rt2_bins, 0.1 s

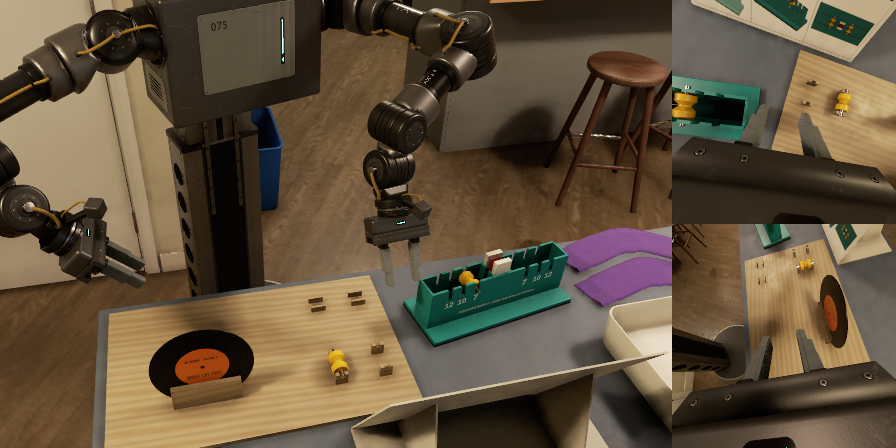R 450 -378 232, 22 67 -71, 95 -31 0, 34. L 618 63 149, 49 -11 -87, -23 -97 0, 43. Base. Camera 1293 -547 956, -66 44 -61, 54 84 3

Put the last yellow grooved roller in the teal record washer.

0 128 128 128 128 128 128 176 128 109 122 128 128 125 156 128 128 128
